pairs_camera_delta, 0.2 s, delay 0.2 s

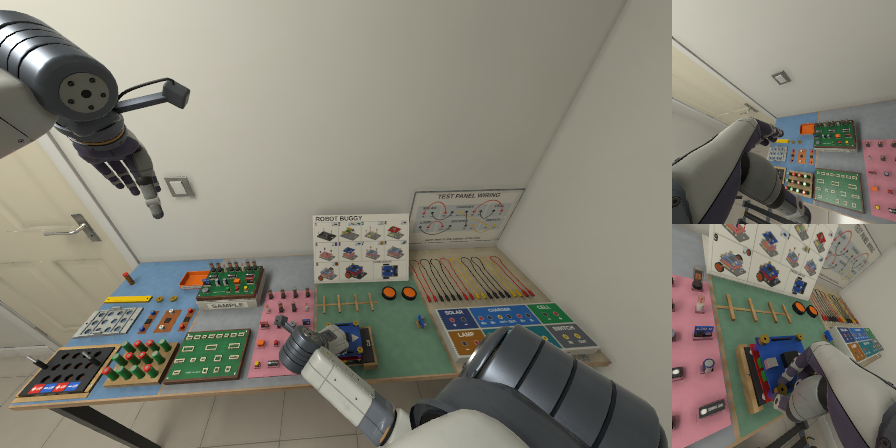R -21 380 670, -1 82 57, 66 -42 62, 4, tips 15 34 124, 15 60 126, 6 44 68, -10 40 60, -21 40 54. L -335 -47 413, 0 82 57, 61 46 -65, 96, tips 15 12 123, 21 -106 124, 4 -106 125, -13 -107 122, -28 -104 102. Base. Camera 787, 0 -82 -57

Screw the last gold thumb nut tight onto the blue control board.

R: position x=+0 y=+0 z=+0 rotation rx=+0.1 ry=-22.9 rz=-16.6 grip=+6 thumb thumb_x=+0 thumb_y=-5 thumb_z=+0 index index_x=-1 index_y=+5 index_z=-1 middle middle_x=+0 middle_y=+0 middle_z=+1 ring ring_x=+0 ring_y=+0 ring_z=+1 little little_x=+0 little_y=+0 little_z=+1 | L: position x=+0 y=+0 z=+0 | base forward=+0 left=+0 turn_left=+0.0
